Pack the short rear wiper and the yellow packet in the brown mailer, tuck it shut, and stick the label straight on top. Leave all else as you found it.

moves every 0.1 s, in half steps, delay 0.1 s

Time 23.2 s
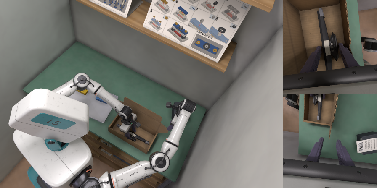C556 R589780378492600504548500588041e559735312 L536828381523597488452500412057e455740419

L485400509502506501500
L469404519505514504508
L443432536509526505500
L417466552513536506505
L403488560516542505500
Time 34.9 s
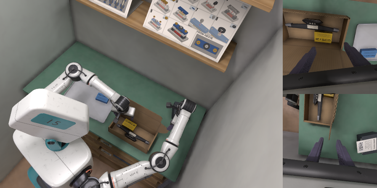C556 R589780378492600504548500588041e559735312 L516795398508598518401506514069e444721424

L439438528484438497490
L447446531484438497500
L460454537484438497493
L476472542484438497500e459490516
L495486547484440497497
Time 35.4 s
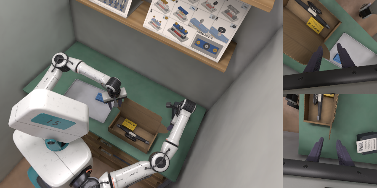C556 R589780378492600504548500588041e559735312 L503779407505600507411507455046e429716431

L508498550487442497500
L516506551487446497500
L516508544490454497500
L512508536493464497497
L508504522496476499500
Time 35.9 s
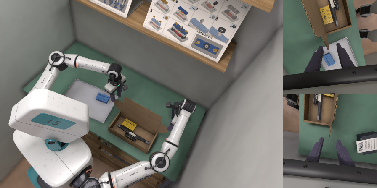C556 R589780378492600504548500588041e559735312 L505780420507600497444501417040e427719433

L506502512497486500500
L503502505500494500500
hold
hold
hold
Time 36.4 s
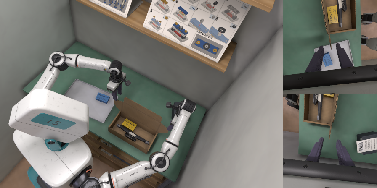C556 R589780378492600504548500588041e559735312 L506780423507600496452500412040e427720433

R497506500 L501508498
R493514502500500500497 L501520496501498498496
R490528502502500501500 L501536496
R489538504 L504546495500500500489
R492542504 L505550497
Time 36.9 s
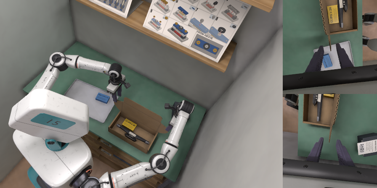C556 R587785378492600505548500588041e560738310 L507787422508600497453501412029e427723434

R495544503502500501500 L503548497500500500496
R496542502502500501490 L501542498
R496538502502500501487 L503534500
R497532500 L503522500
R499524502 L501512498
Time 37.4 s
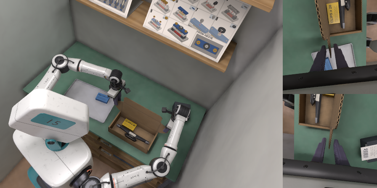C556 R586795379491599505548499588025e561743308 L507797421508600497453501412025e428727435

R499516502 L501506498
R500510500
R500504500
hold
hold
R500500500500500500475 L500500500500500500475
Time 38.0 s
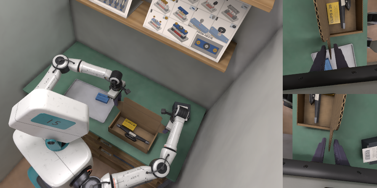C556 R585799379491599506548499588025e562745308 L508798421508600497453501412025e428728435

hold
hold
hold
hold
hold
hold
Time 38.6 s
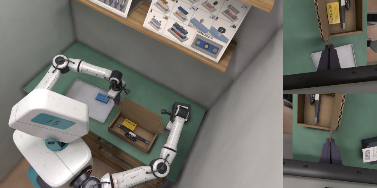C556 R585799379491599506548499588002e562745308 L508798421508600496453501412002e428728435

hold
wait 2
R498500499500506500500 L498500499500494500500e496492499
R498500496500514500500 L498500496500486500500
R493500492500526500500 L498500493500476500500
R492500491500536500500 L496500489500464500500
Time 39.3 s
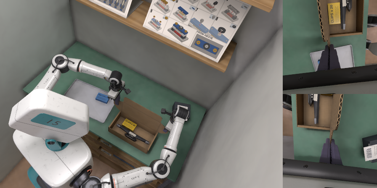C556 R585799378492599507557499582002e562746305 L507798420508600497462501408002e428726435

R489500488499546502500 L496500486500452500500
R484500485499556502500 L497500482498444499500
R480500484500566500500 L499500479498436499500
R477500487499572502500 L503500477500428500500
R476500491499574502500 L506500477500424500500e518476484
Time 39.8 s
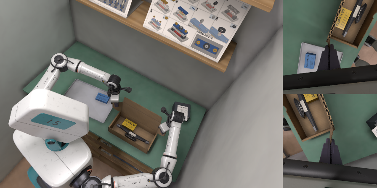C556 R580799374496599511592499540002e565748296 L507798415509600502517501401002e429723433

R472500493499576502500 L509500476498424499500e522476482
R473500496500576500500 L510500478500426500500e526480480
R473502499502572501500 L512500479501428498500
R474504500506566499500 L512502479505434494500
R474506497512558497500 L509506479510442490500
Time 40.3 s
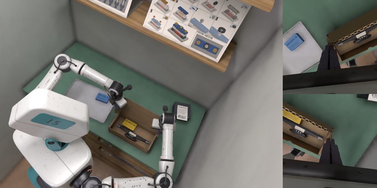C556 R574799374504599512598499478002e565748293 L509799410507599508572501430002e434718429

R476508491519548495500 L508508478517452485500
R480512489523538493500 L503510477521462483500
R484516487529526490500 L498514478525474482500
R487518484530514488500 L493518479528486481500
R489520481530506485500 L491518480529494483500
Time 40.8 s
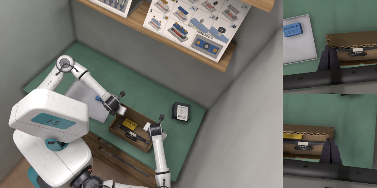C556 R568803371520592535583503445002e565753274 L510802404517593534592497460002e441710420

R491522482530502485500 L489522481529498483500
R494524485528502484500 L490524484529498483500e544486448
R494522488527500486500 L491522485527498486500
R496518489521498486500 L493518489524502489500
R498516490516496487500 L493516492520504491500
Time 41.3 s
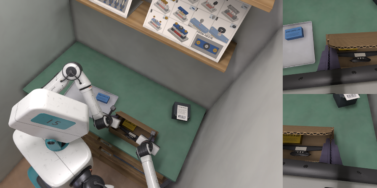C556 R566808367532576557584506446002e560756257 L508807400529578556591495460002e450707409

R501512493509494489500 L494512495515506497500
R502508494502490491500 L494508498512508502500e513514493
R503504497498492493500 L497506500507508503500e505518509
R501502498495494496514 L499502502503506503500
R501500498 L499500502e499508507
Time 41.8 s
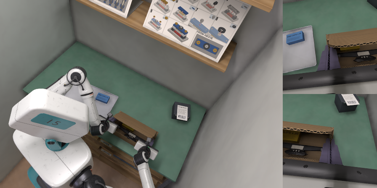C556 R566810366535569564588500452002e557756249 L506809399533571562588500453002e456710405

Le501508506
hold
hold
R500500500500500500500
hold
hold
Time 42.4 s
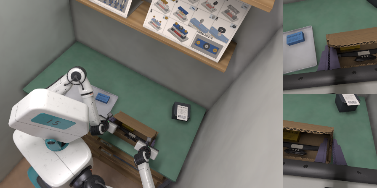C556 R566810366534569563588500453016e557756249 L506809399533571562588500453002e456711406

Re496520499
Re493532497
R500502500e493530499
Re493528499
Re491532498
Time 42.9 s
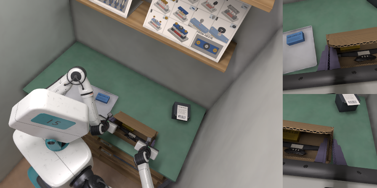C556 R566810366534569563588500453016e556762249 L506809399533571562588500453002e456711406

Re490534500
Re489538501
Re486542502
Re483546505
Re481550505
